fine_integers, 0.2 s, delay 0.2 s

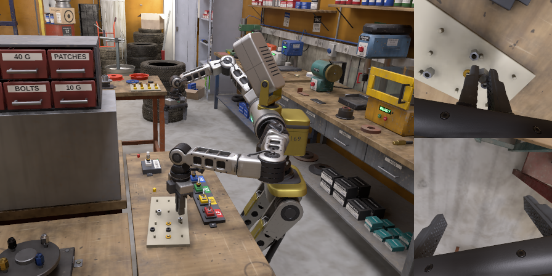R 478 -355 132, 0 0 -100, 75 66 0, 110. L 389 439 74, 0 1 -100, -46 89 0, 13. Base. Camera 307 1503 757, 0 -93 -36, -100 -1 4
47818,-35515,13161,12909,28629,38,11000,38871,43911,7435,-7354,30487,75,1322,0,0,0

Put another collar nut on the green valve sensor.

47818,-35518,13159,12907,28629,39,11000,37000,35906,9368,-11870,29105,-50,0,0,-2,2
